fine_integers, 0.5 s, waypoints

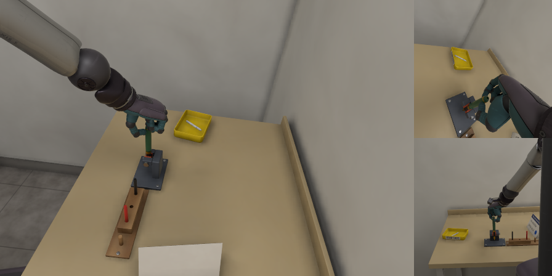R 589 126 139, 5 3 -100, 94 35 5, 3, tips 18 33 106, 18 58 108, 6 44 63, -10 41 57, -21 41 52. Camera 566 -448 582, 23 76 -61, 97 -20 12
58875,12644,13860,17769,25583,755,323,1803,3303,10642,1827,5809,10814,612,4443,6332,-1023,4150,5716,-2147,4086,5166

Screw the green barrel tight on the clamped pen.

58790,12485,13777,22973,20736,533,0,1913,4603,9950,2128,4449,10030,611,4522,6263,-1008,4288,5579,-2159,4212,5127
